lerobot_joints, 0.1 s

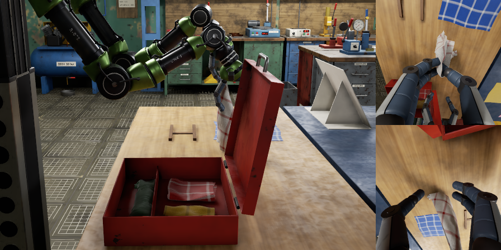R joints -14 27 91 -13 -80 -162, 665 -100 212, 0 0 -100, -99 11 0, 55, tips 0 -37 145, 12 35 146, -12 35 147. L joints -16 28 101 -11 -90 -167, 636 88 278, 0 0 -100, 100 3 0, 0, tips 0 6 146, 12 -3 147, -12 -4 148. Torso joints 733. Base. Camera 519 -1531 545, 0 96 -27, 100 0 0
{"right_j1.pos": -14.1, "right_j2.pos": 27.4, "right_j3.pos": 90.5, "right_j4.pos": -13.1, "right_j5.pos": -79.7, "right_j6.pos": -161.6, "right_grip.pos": 43, "right_thumb_x.pos": 0.0, "right_thumb_y.pos": -36.6, "right_thumb_z.pos": 145.5, "right_index_x.pos": 11.5, "right_index_y.pos": 35.3, "right_index_z.pos": 146.4, "right_middle_x.pos": -11.5, "right_middle_y.pos": 35.0, "right_middle_z.pos": 146.8, "left_j1.pos": -15.6, "left_j2.pos": 28.3, "left_j3.pos": 101.4, "left_j4.pos": -11.1, "left_j5.pos": -90.5, "left_j6.pos": -166.6, "left_grip.pos": 0, "left_thumb_x.pos": 0.0, "left_thumb_y.pos": 6.3, "left_thumb_z.pos": 145.9, "left_index_x.pos": 11.5, "left_index_y.pos": -2.8, "left_index_z.pos": 146.5, "left_middle_x.pos": -11.5, "left_middle_y.pos": -4.4, "left_middle_z.pos": 147.8, "t1.pos": 733.1, "forward.pos": 0.0, "left.pos": 0.0, "turn_left.pos": 0.0}

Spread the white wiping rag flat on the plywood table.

{"right_j1.pos": -14.0, "right_j2.pos": 27.4, "right_j3.pos": 90.5, "right_j4.pos": -13.1, "right_j5.pos": -79.7, "right_j6.pos": -161.6, "right_grip.pos": 43, "right_thumb_x.pos": 0.0, "right_thumb_y.pos": -36.9, "right_thumb_z.pos": 145.8, "right_index_x.pos": 11.5, "right_index_y.pos": 35.4, "right_index_z.pos": 146.3, "right_middle_x.pos": -11.5, "right_middle_y.pos": 35.4, "right_middle_z.pos": 146.9, "left_j1.pos": -17.2, "left_j2.pos": 22.3, "left_j3.pos": 106.1, "left_j4.pos": -11.9, "left_j5.pos": -89.7, "left_j6.pos": -165.3, "left_grip.pos": 0, "left_thumb_x.pos": 0.0, "left_thumb_y.pos": -11.4, "left_thumb_z.pos": 137.0, "left_index_x.pos": 11.5, "left_index_y.pos": 9.1, "left_index_z.pos": 140.1, "left_middle_x.pos": -11.5, "left_middle_y.pos": 11.6, "left_middle_z.pos": 140.2, "t1.pos": 733.1, "forward.pos": 0.0, "left.pos": -0.2, "turn_left.pos": 0.0}
